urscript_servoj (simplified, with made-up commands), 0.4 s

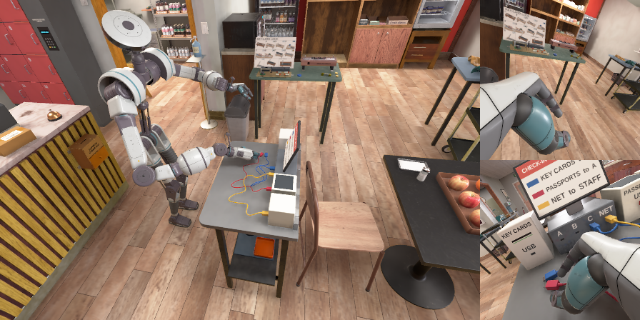R joints 35 37 -44 103 13 -37 102, 739 -77 45, 36 75 -56, 90 -43 1, 17, tips 21 32 153, 23 84 155, 9 54 93. L joints 27 63 -29 130 6 -95 143, 615 420 195, 74 -6 -67, -9 -100 0, 17, tips 21 -32 153, 23 -84 155, 9 -54 92. Torso joints 555. Base. Camera 971 -1265 1023, -21 73 -65, 97 22 -6
right: servoj([0.6090, 0.6514, -0.7608, 1.7934, 0.2252, -0.6400, 1.7829])
right: rq_move(219)
right: set_thumb([0.021, 0.032, 0.153])
right: set_index([0.023, 0.084, 0.155])
right: set_middle([0.009, 0.054, 0.093])
left: servoj([0.4762, 1.0964, -0.5093, 2.2712, 0.1034, -1.6498, 2.4995])
left: rq_move(220)
left: set_thumb([0.021, -0.032, 0.153])
left: set_index([0.023, -0.084, 0.155])
left: set_middle([0.009, -0.054, 0.092])
set_torso([0.555])
set_base([0.000, 0.000, 0.0000])

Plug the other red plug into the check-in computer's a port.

right: servoj([0.7038, 0.6395, -0.8388, 1.6892, 0.3450, -0.5540, 1.6953])
right: rq_move(233)
right: set_thumb([0.022, 0.038, 0.152])
right: set_index([0.024, 0.077, 0.154])
right: set_middle([0.009, 0.054, 0.091])
left: servoj([0.4764, 1.0962, -0.5095, 2.2721, 0.1031, -1.6508, 2.4995])
left: set_thumb([0.022, -0.032, 0.153])
set_base([0.000, 0.000, 0.0002])
